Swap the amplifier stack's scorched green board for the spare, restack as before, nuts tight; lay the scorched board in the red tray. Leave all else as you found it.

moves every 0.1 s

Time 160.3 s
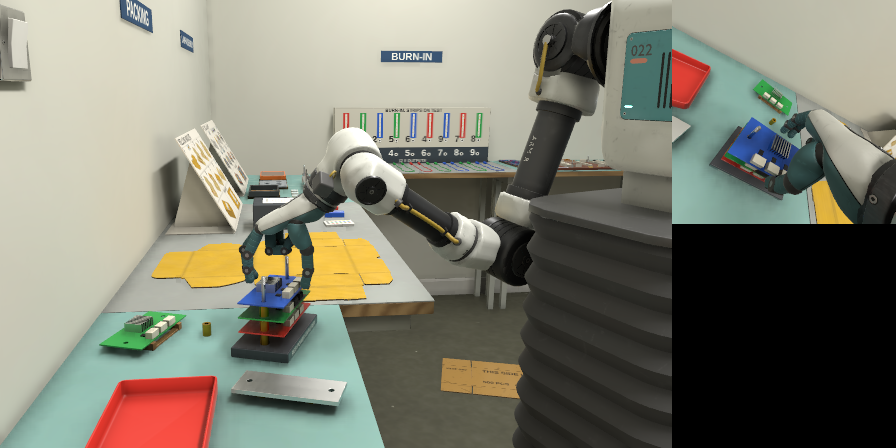C512 R479569467494600502403494523072t515503624i524590626m506591625r490540566l479539560e573561481

hold
hold
hold
Rt500507500i500495500m500494500
Rt500513500i500489500m500488500
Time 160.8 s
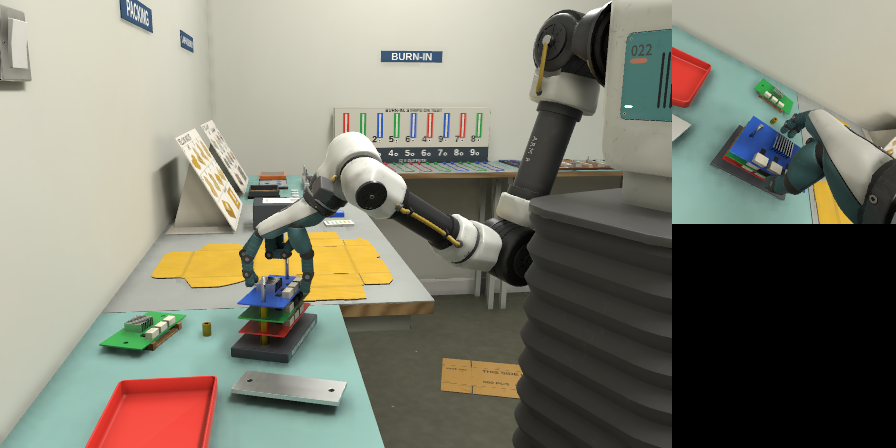C512 R479570467494600502403494523070t515505624i524589626m506589625r490540566l479539560e573561481

Rt500513500i500489500m500488500
Rt499500500i500495500m500495500
Rt500503500i500500499m500499500
Rt500512499i500497499m500497499r500501498l500500498
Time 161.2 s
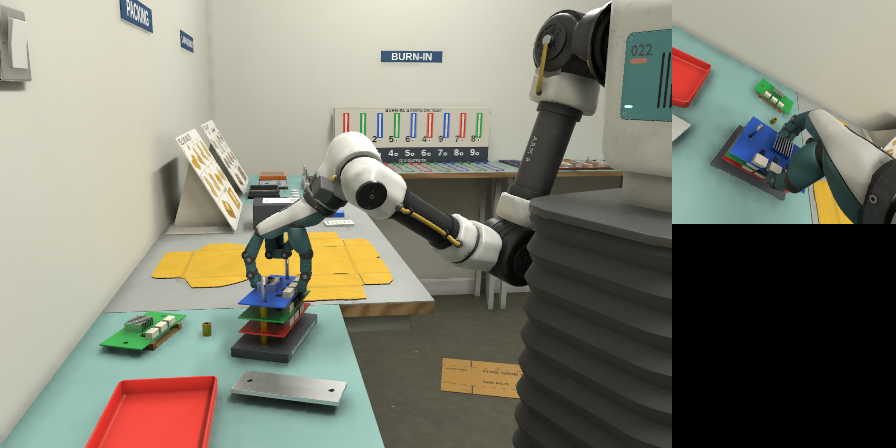C512 R479570467494600502403494523058t515509624i524582625m506582625r490540566l479539560e573561481

Rt501519498i499494499m500494498r500500497l501500497
Rt501518498i499493500m500492498r500500497
Rt501518498i499490500m500490499r500500497l501501497
R501495500t501518498r500500497
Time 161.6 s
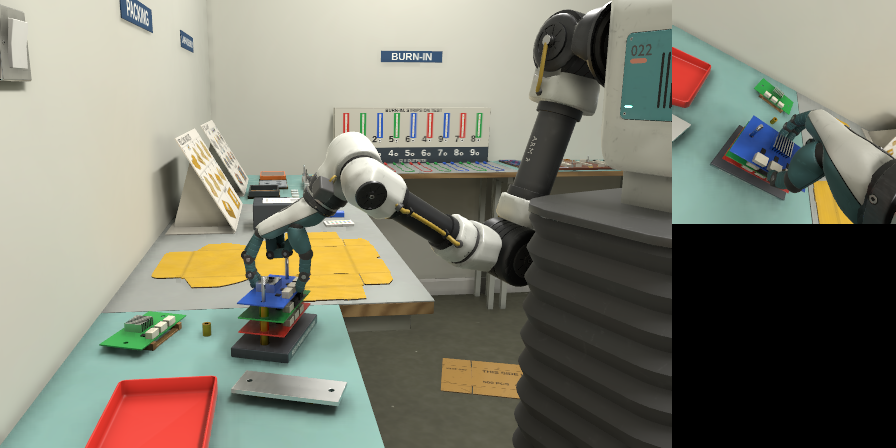C512 R479570467494600502403494523055t515512624i523582625m506582625r490540562l479539556e573561481

R501492500r500500497l500500498
Rr500500497l500500498
R501496499
Rt501519498r500501498l500501498
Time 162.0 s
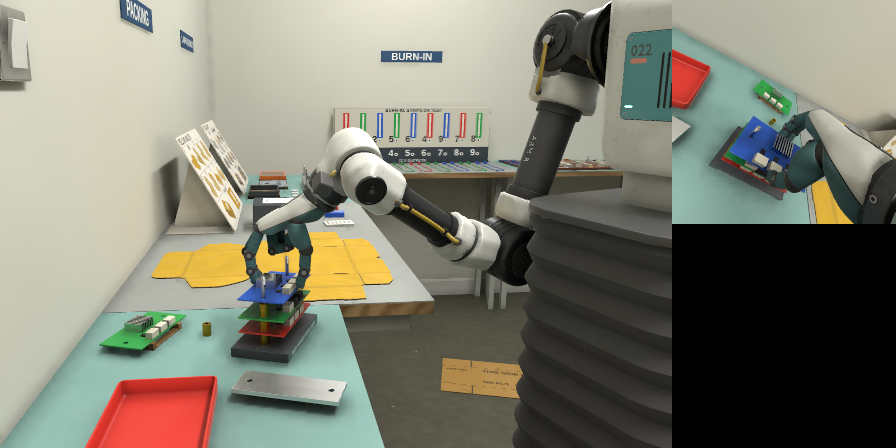C512 R479568467494600502403494523055t515512624i524582626m507582625r490540558l479540553e572561481

hold
hold
R500495499r499501499l500501499
R500492499
R500487499
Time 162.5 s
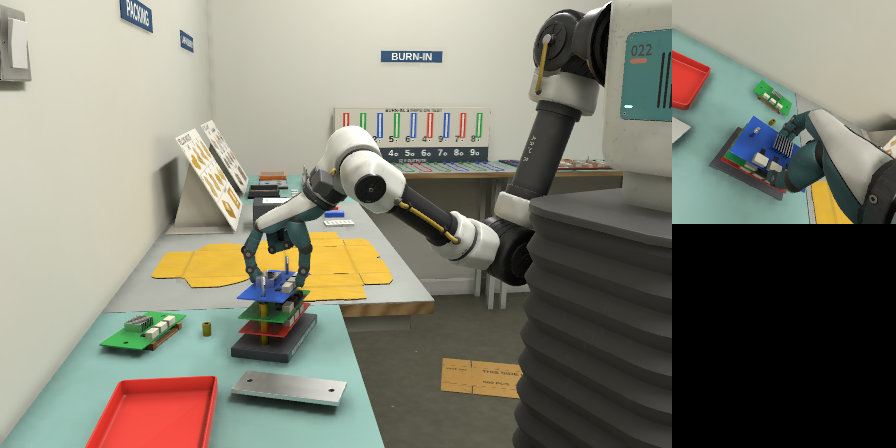C512 R479567467494600502403494523055t515512624i524582626m507582625r490542557l478541552e572561481

R501484499r500501499
R501481499
R501481500
R501481500
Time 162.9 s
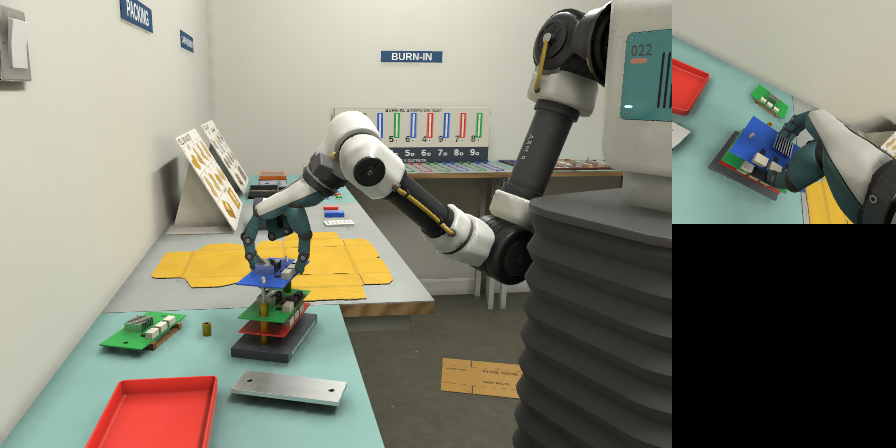C512 R479562467494600502403494523055t515512624i523582626m507582625r490542556l478542551e569560480

R499480498
R489483491500498500500
R477487483500496500500
R463493474500495500500
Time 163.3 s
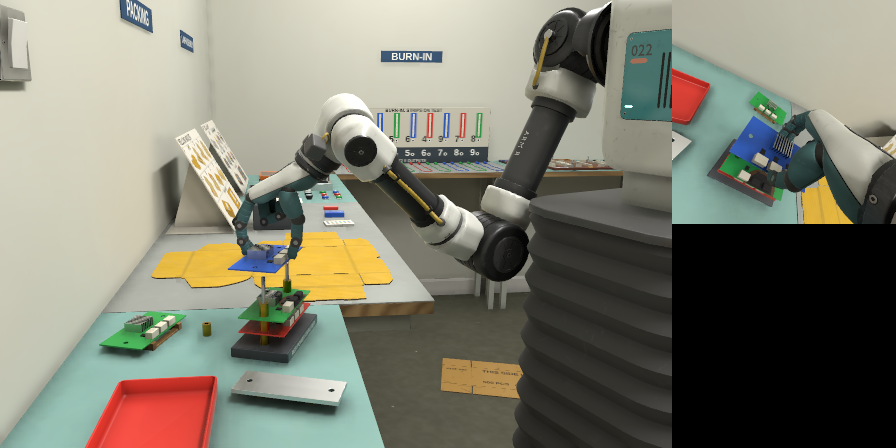C512 R475556464494600501402494521055t515512624i523582626m507582625r490542556l478542551e562557476

R455498469500494500500
R452504467500493501500
R453510468499492501500
R459522472499492501500
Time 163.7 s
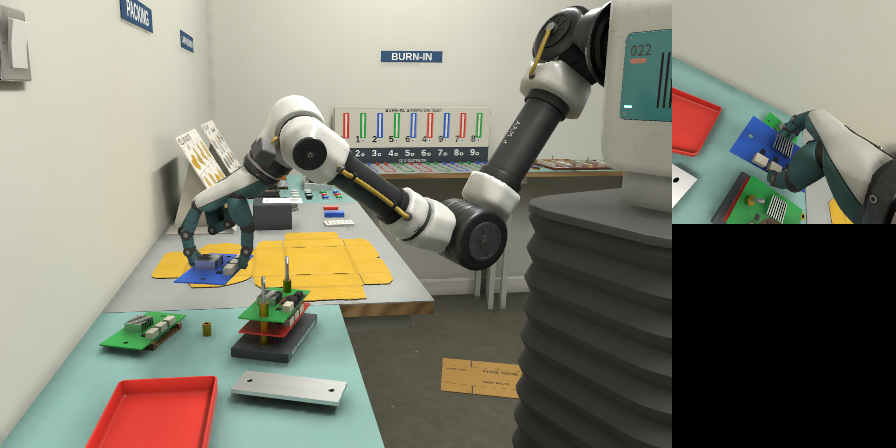C512 R457557452494600501401494512055t515512624i523582626m507582626r490542556l478542551e551550467

R466535476499492501500
R477548483500493501500
R486552489500493502500
R494549494500494501500
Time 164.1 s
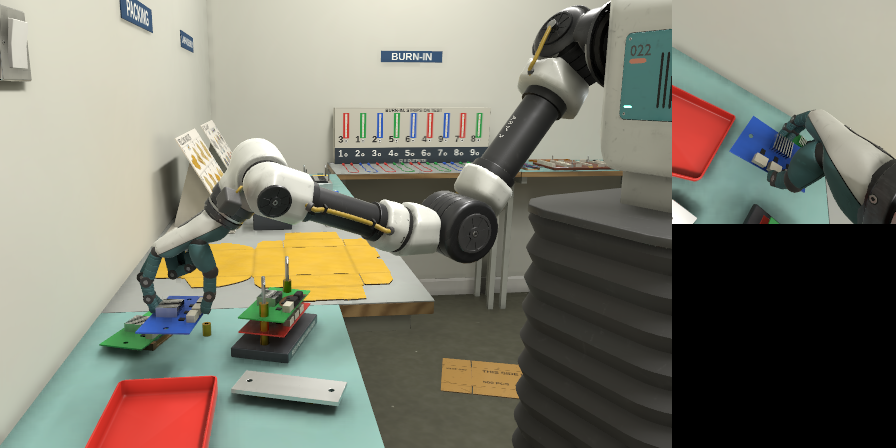C512 R446574445494600500400494502055t515512624i524582626m507582626r490542556l478542551e548547466

R498544497499495501500
R501533499
R502524500
R502514500
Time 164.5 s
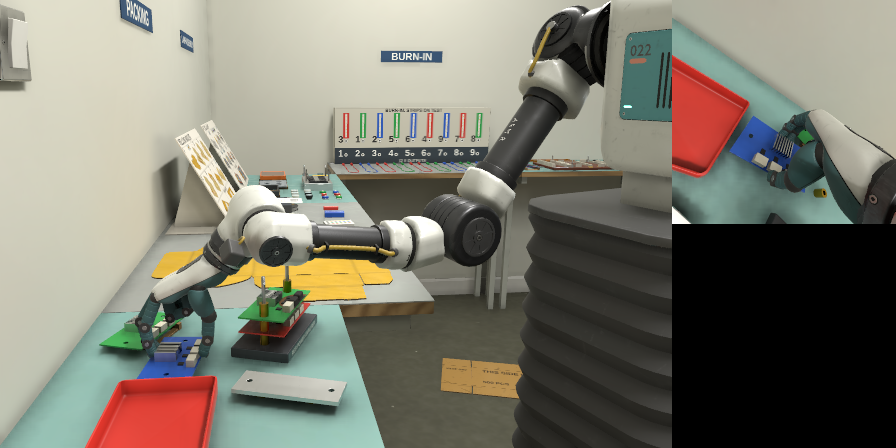C512 R445588444494600499400494498055t515512624i524582626m507582626r490542556l478542551e550549467

R501508500
hold
hold
hold
Rt502514498i500494499m499493498
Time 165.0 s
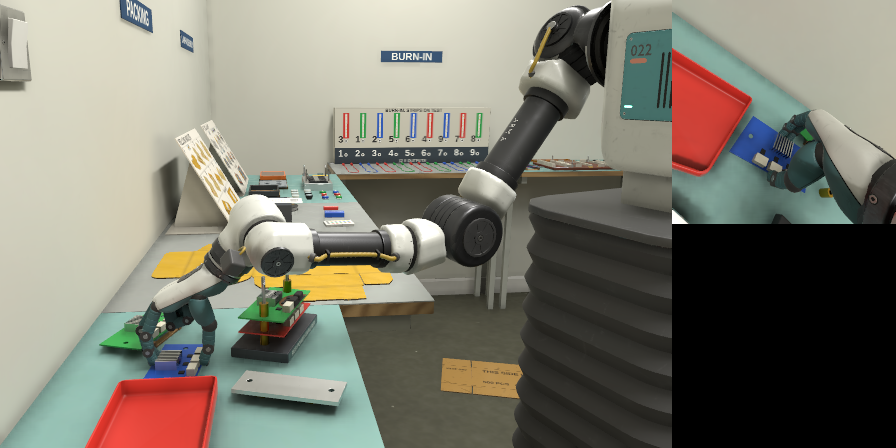C512 R445591444493600499400493498055t515512624i524582626m507582626r490542556l478542551e550549467

Rt501505500i500498500m500498500
Rt500499500i500501500m500501500
Rt499497500i500503500m500503500
Rt499495500i500505500m500505500
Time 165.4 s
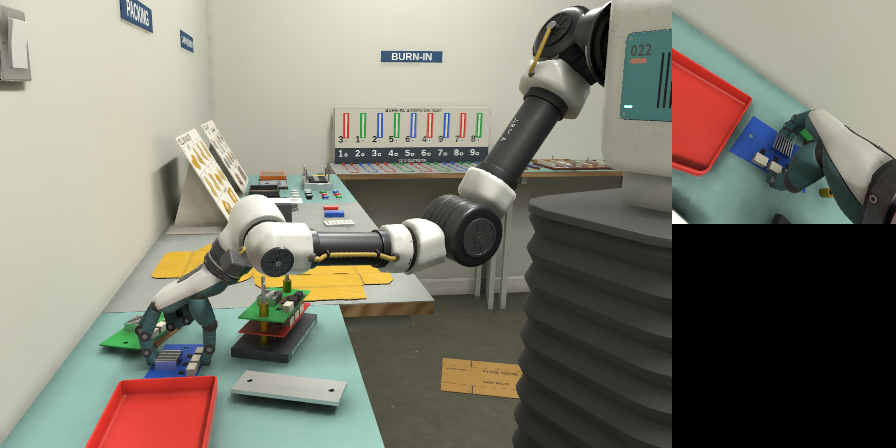C512 R445591444493600499400493498060t515509624i524584625m506584625r490542556l478542551e550549467

Rt499492500i500508500m500508500r500500503l500499501
Ri500505500m500506500r500499504l501498505
Rt500494500r500500505l500499504
Rr500500504l500499502
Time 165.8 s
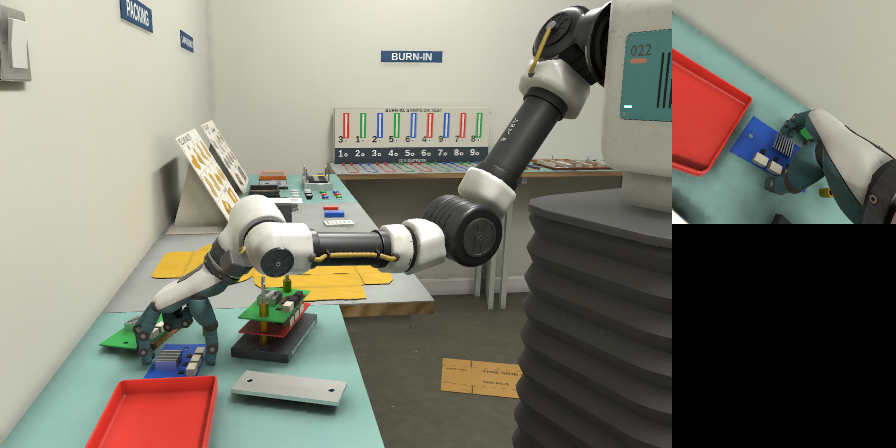C512 R445591444493600499400493498074t515502625i524590626m506591625r490542561l478540555e550549467

Rr500500503l500500502
R501496499
R501488499t500501500r500500502
R501479499t500502500l501500502
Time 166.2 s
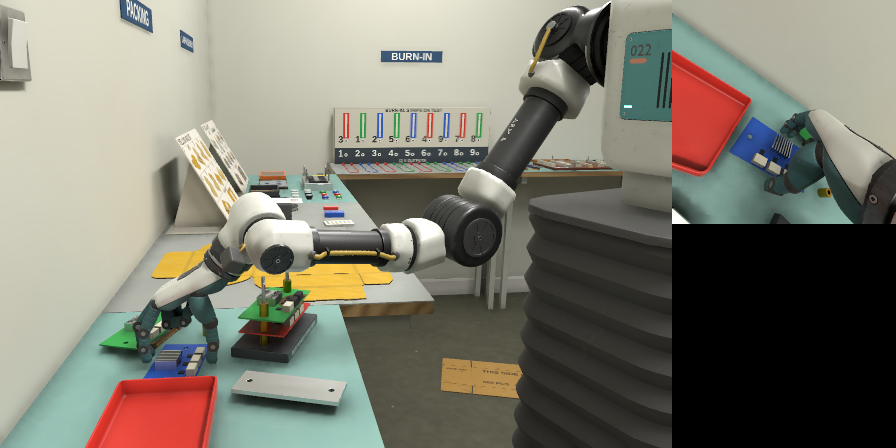C512 R445589444493600499400493498074t515501625i524590626m506591625r490542564l478540557e550549467

R501481500
Rr500499501
Rt500501500l500500501
R501498499r500499501
Rr500499501l500499501
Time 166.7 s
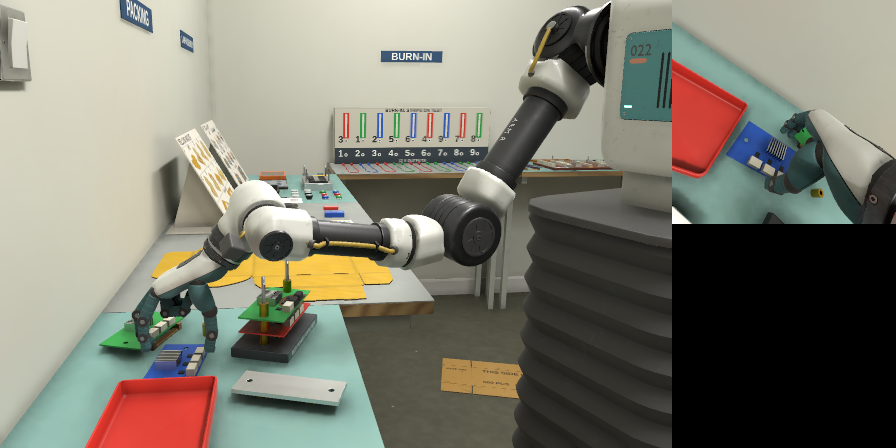C512 R445585444493600499400493498073t515503625i524590626m506591625r490541565l478540559e550549467

hold
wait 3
R502489500500501500500t500511500i500489500m500488500
R502478500500502500500
R504464500500504499500t500511500i500489500m500488500
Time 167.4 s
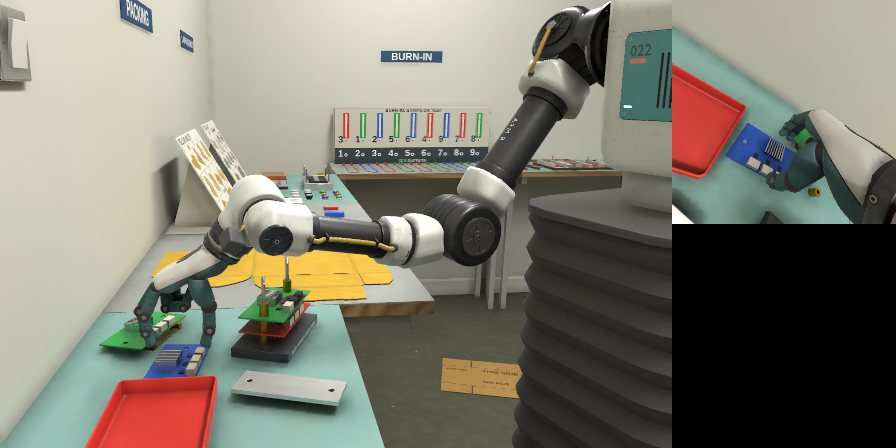C512 R446582444493600499400493499056t515511625i524582626m506582626r490540566l478539560e549548467

R507456501501506498500t500510500i500488500m500488500
R514451503501507498500t500509500i500488500m500488500
R522452506500508498500t500510500i500494500m500494500
R534461509500508498500t500500499i500498499m500498499
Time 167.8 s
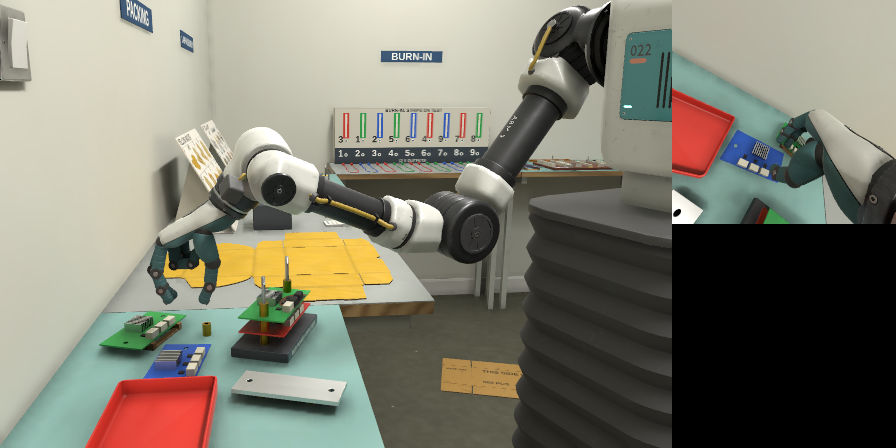C512 R450565446495600500400496508032t515522625i524569626m506569626r490540566l478539560e548547464

R543472513500508498500t500506499i499495499m500495499r500500499l501501499
R550485515501508497500t500502500i500498500m500498500r500501500l501500500
R550494515500508497500t500509499i500496500m500496499r500500498l500500499
R543501512500506497500t500501500i500501500m500501500r500500501l500500501
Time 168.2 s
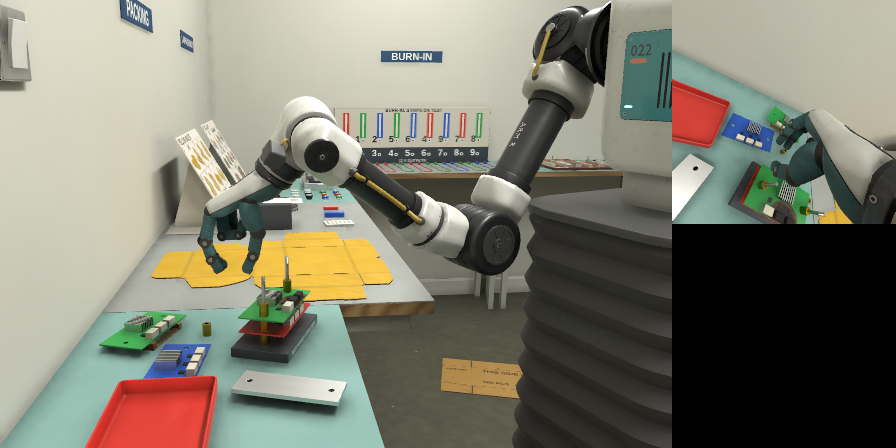C512 R467558451498600500402498519024t515527624i524566625m506566625r490540565l479539559e557553464

R533503509501505498500i500501500r500500501
R519503505r500500501
hold
R502499500
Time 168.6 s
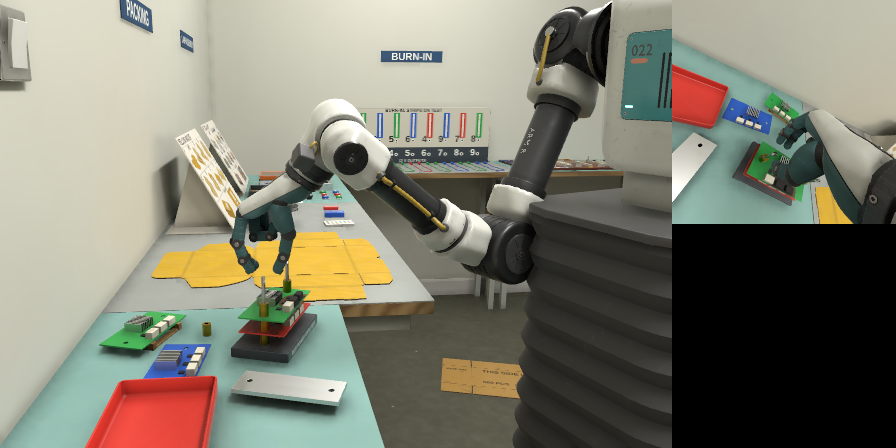C512 R476559454500600501403499523025t515527624i524566625m506567625r490540566l479539560e564555464

hold
hold
R501510499499500500500
R500521499
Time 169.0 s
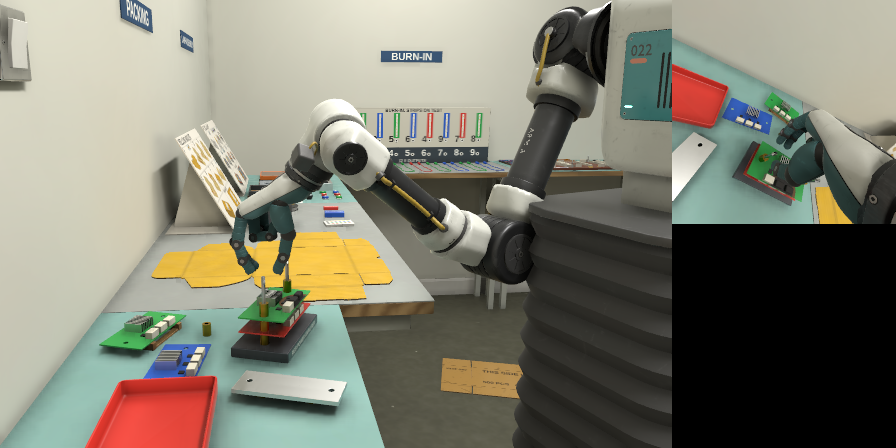C512 R476560454500600500403500523025t515526624i524567625m506567625r490540566l479539560e564556464

R501532500
R501532500
R501527500
R501518499500500500500
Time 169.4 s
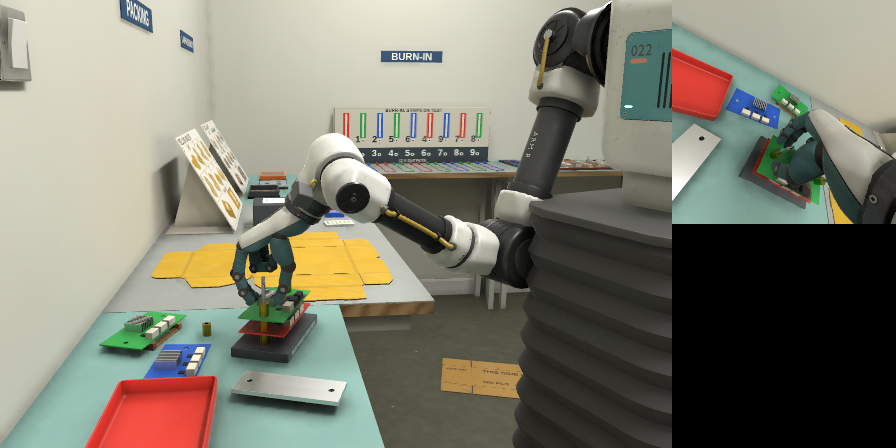C512 R476572454500600500403500523025t515526624i524567625m506567625r490540566l479539560e569558468

hold
R502502499
hold
R501498500
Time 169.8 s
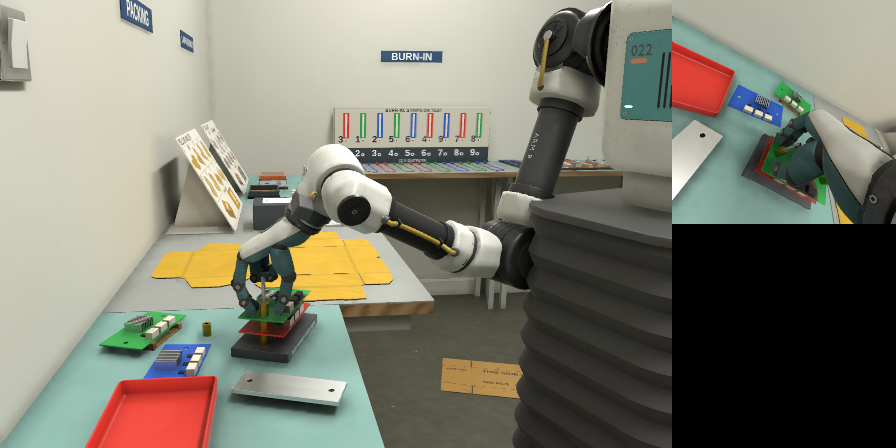C512 R476575454500600500403500523025t515526624i524567625m506567625r490540566l479539560e570559468

hold
Rt500504500i500496500m500496500
hold
Rt500504500i500496500m500496500
Rt500503500i500496500m500496500
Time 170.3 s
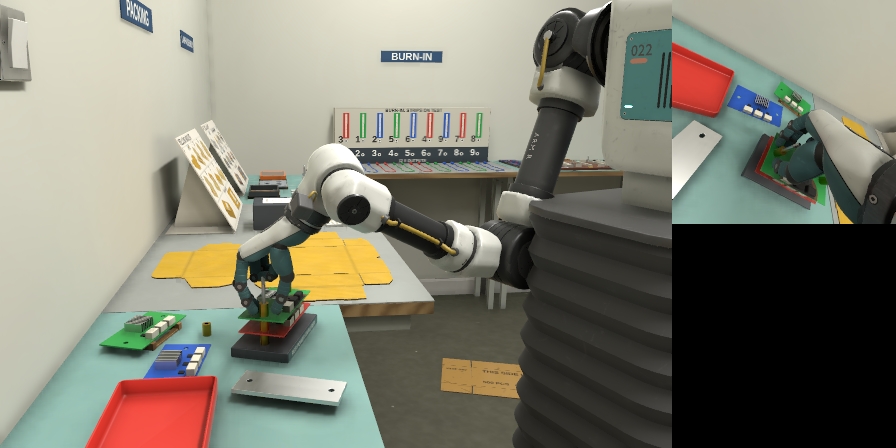C512 R476575454500600500403500523017t515531624i524562625m506562625r490540566l479539560e570559468

Rt500503500i500496500m500496500
Rt500503500i500495500m500496500
Rt500503500i500495500m500496500
Rt500503500i500495500m500496500
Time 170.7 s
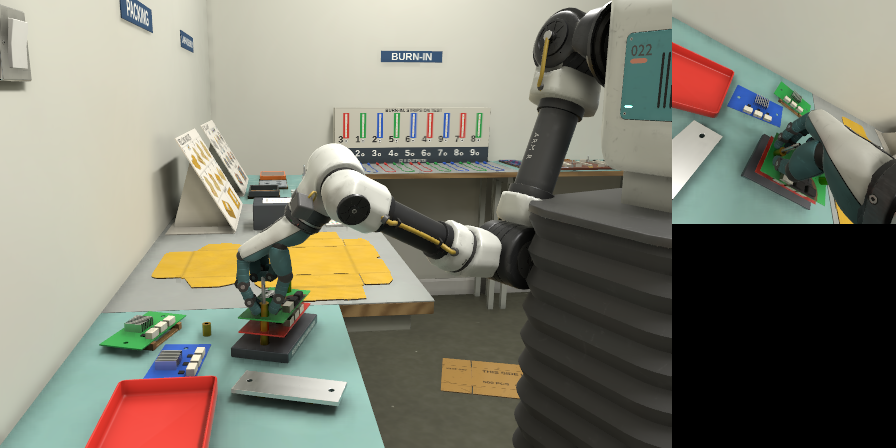C512 R476575454500600500403500523009t515534624i524557626m506558625r490540566l479539560e570559468

Rt500504500i500501500m500495500
Rt500502499i499498499m500499499l500500499
Rt500506498i499496498m500498498r500500497l500500497
Rt500504499m500500499
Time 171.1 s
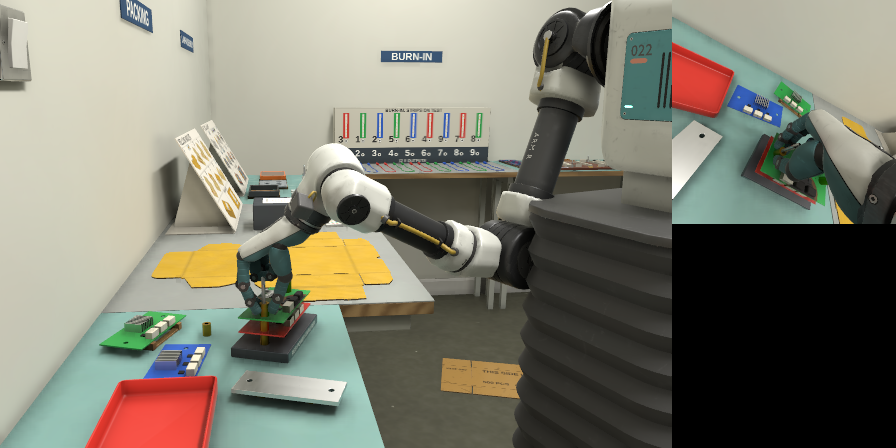C512 R476575454500600500403500523006t515535624i524557625m506556625r490540564l478539558e570559468

R501492499t500503499i500497499m500499499r500500497l501500497
R501480499t501503499r500500497l501501498
R501467499l500501498
R501461500t501504499m500498499r500501498l500501498
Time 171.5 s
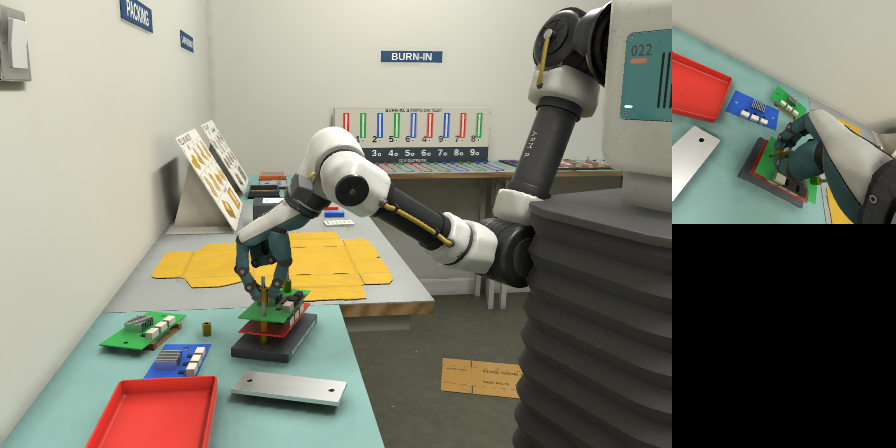C512 R476567454500600500403500523007t515535624i524557625m507557625r490540561l479540555e568558467

R501467500i499497499r500501498
R501482500
Rl500500499
hold
Rt501505499r500501499
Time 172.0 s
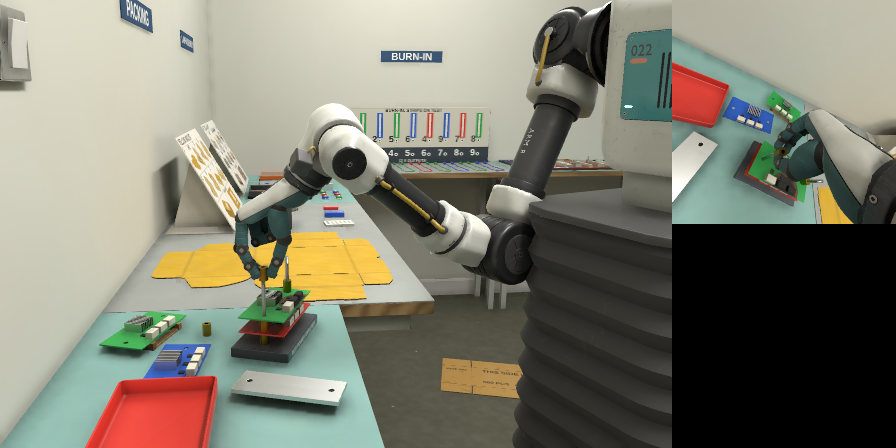C512 R475561454500600500403500523006t515535624i524556625m507557624r490541560l478540554e564556465

R501497499
R501491499t502505499
R500485501i499496499
R493484510r499500499l500501499
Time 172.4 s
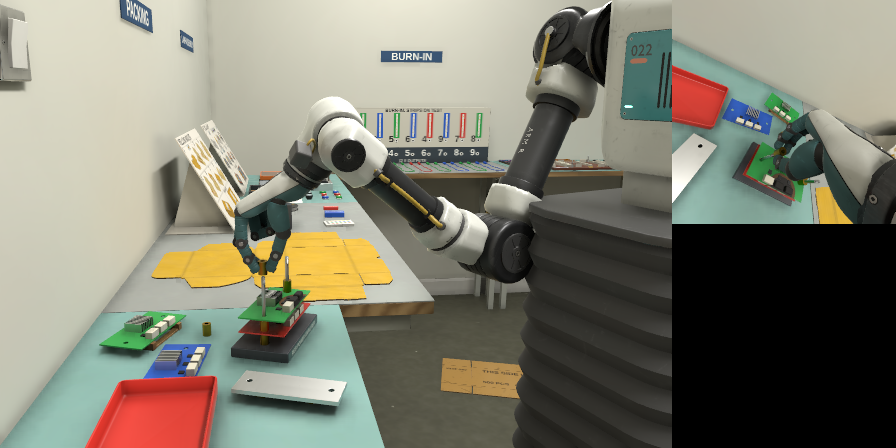C512 R475558454500600500403500523006t516535624i524556625m507557624r490542559l478541553e563555464

R484487521
R475493533
R469497540m499497500
R466504543
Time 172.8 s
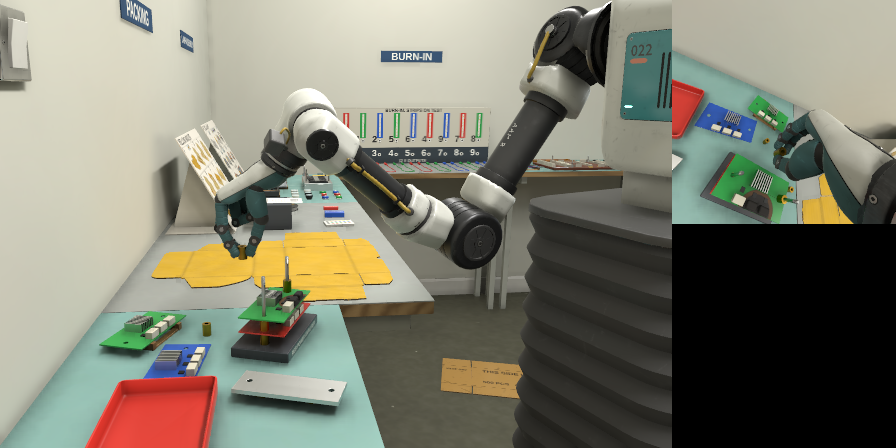C512 R464556467501600500403501523006t516535624i524556625m506556625r490542558l478541553e553553478

R468512541
R473524535
R479536527
R486547519t501506498m500499499r500501499
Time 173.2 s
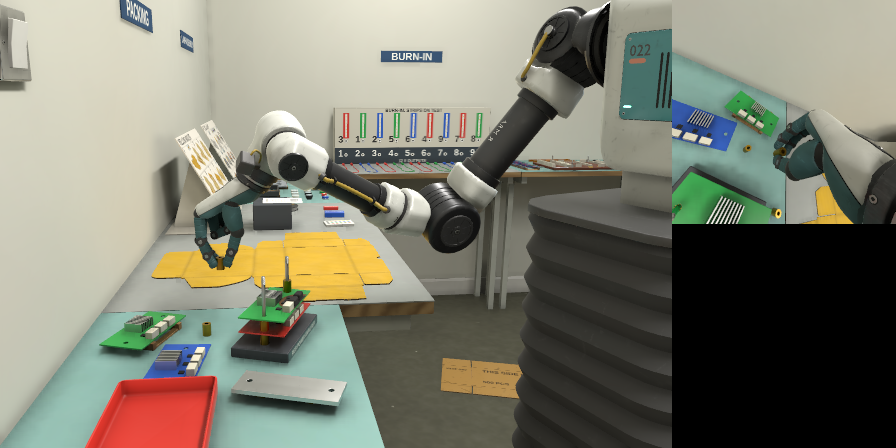C512 R454567480501600500403501523006t516535624i524556625m506555625r490542558l478541553e548550493

R491552512
R497548505
R500541501
R501530499
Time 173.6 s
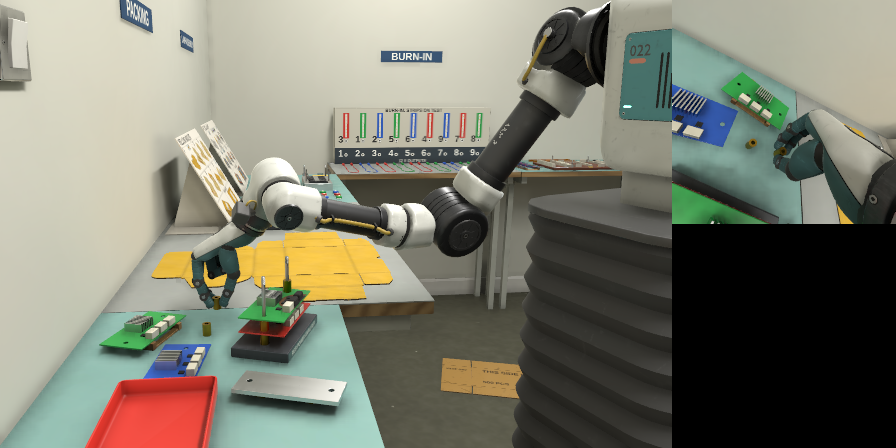C512 R452585483501600500403501523005t516536624i524556625m506556625r490543557l478541552e552552495

R502523499
R501513499
R501508500
R501502500
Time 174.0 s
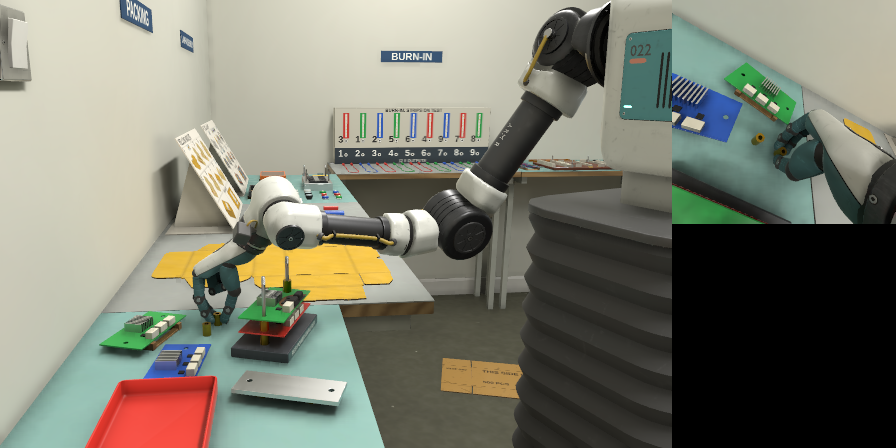C512 R452591483500600500403500523006t515535624i524556625m506556625r490543557l478541552e554553494

hold
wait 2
Rt500503499i500498499
Rt500501500i500500501m500500501
Rt500498500i500502500m500502500
